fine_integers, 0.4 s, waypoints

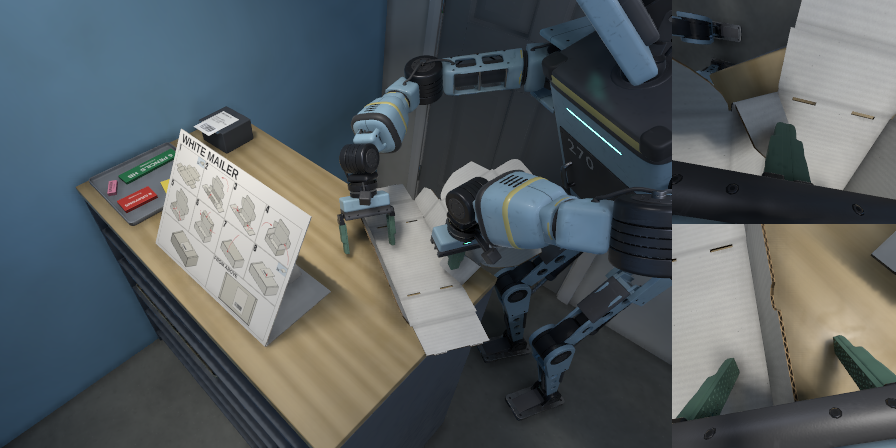R 605 -73 19, 1 50 -86, 100 0 2, 104. L 456 66 59, -6 -10 -99, 100 -2 -6, 0. Base. Camera 863 635 836, -17 -69 -71, -97 26 -2
60525,-7272,1880,-19251,-19363,-5379,10403,45571,6562,5859,22118,21789,-1818,0,0,0,0

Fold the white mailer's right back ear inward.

60568,-7148,566,-19377,-19587,-5560,10440,44236,4530,3527,21786,21503,-1103,0,9,-39,3
